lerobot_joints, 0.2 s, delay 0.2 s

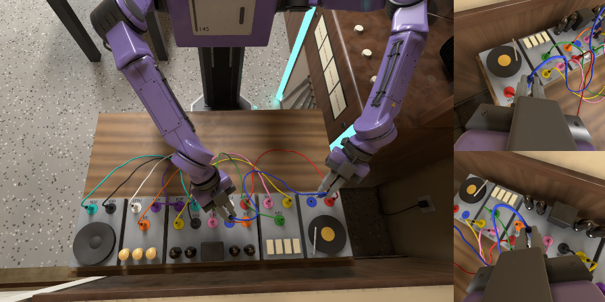R joints 118 0 33 60 -17 -31 -2, 722 5 152, 51 38 -77, 59 -81 0, 11. L joints 129 49 33 89 -34 -29 -22, 664 282 147, 57 -39 -72, -57 -82 -1, 12. Torso joints 696. Base. Camera 798 -11 802, -37 2 -93, 3 100 2
{"right_j1.pos": 118.1, "right_j2.pos": -0.4, "right_j3.pos": 33.5, "right_j4.pos": 60.2, "right_j5.pos": -17.3, "right_j6.pos": -30.9, "right_j7.pos": -1.6, "right_grip.pos": 12, "left_j1.pos": 128.6, "left_j2.pos": 48.8, "left_j3.pos": 32.6, "left_j4.pos": 88.8, "left_j5.pos": -34.1, "left_j6.pos": -28.9, "left_j7.pos": -22.3, "left_grip.pos": 13, "t1.pos": 696.4, "forward.pos": 0.0, "left.pos": 0.0, "turn_left.pos": 0.0}

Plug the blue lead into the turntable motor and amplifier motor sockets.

{"right_j1.pos": 113.4, "right_j2.pos": -2.2, "right_j3.pos": 31.5, "right_j4.pos": 57.8, "right_j5.pos": -18.4, "right_j6.pos": -27.0, "right_j7.pos": -2.0, "right_grip.pos": 0, "left_j1.pos": 122.7, "left_j2.pos": 49.2, "left_j3.pos": 34.4, "left_j4.pos": 87.7, "left_j5.pos": -34.5, "left_j6.pos": -23.8, "left_j7.pos": -26.2, "left_grip.pos": 0, "t1.pos": 696.6, "forward.pos": 0.1, "left.pos": 0.0, "turn_left.pos": 0.0}
